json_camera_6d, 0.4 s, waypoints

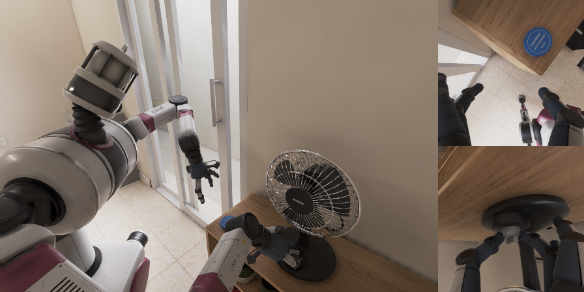R 234 339 640, 73 51 44, -27 -38 88, 23, tips 0 -20 144, 23 79 145, 0 20 146, -23 79 145. L -53 197 878, 28 90 32, -28 40 -88, 98, tips 0 58 145, 23 -103 129, 0 -57 147, -23 -101 131. Camera 629, -5 -92 -39
{"right": {"position": [0.234, 0.339, 0.640], "rotation": [-0.625, 0.767, 0.145, -0.267, -0.384, 0.884], "gripper": 0.023, "thumb": [0.000, -0.020, 0.144], "index": [0.023, 0.079, 0.145], "middle": [0.000, 0.020, 0.146], "ring": [-0.023, 0.079, 0.145]}, "left": {"position": [-0.053, 0.197, 0.878], "rotation": [0.920, -0.157, -0.360, -0.275, 0.397, -0.876], "gripper": 0.098, "thumb": [0.000, 0.058, 0.145], "index": [0.023, -0.103, 0.129], "middle": [0.000, -0.057, 0.147], "ring": [-0.023, -0.101, 0.131]}}

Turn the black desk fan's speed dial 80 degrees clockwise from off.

{"right": {"position": [0.233, 0.339, 0.640], "rotation": [-0.648, 0.687, 0.329, 0.025, -0.412, 0.911], "gripper": 0.008, "thumb": [0.000, 0.007, 0.131], "index": [0.023, 0.078, 0.145], "middle": [0.000, -0.020, 0.123], "ring": [-0.023, 0.078, 0.145]}, "left": {"position": [-0.053, 0.197, 0.878], "rotation": [0.920, -0.157, -0.360, -0.275, 0.396, -0.876], "gripper": 0.098, "thumb": [0.000, 0.060, 0.144], "index": [0.023, -0.103, 0.129], "middle": [0.000, -0.057, 0.147], "ring": [-0.023, -0.103, 0.129]}}
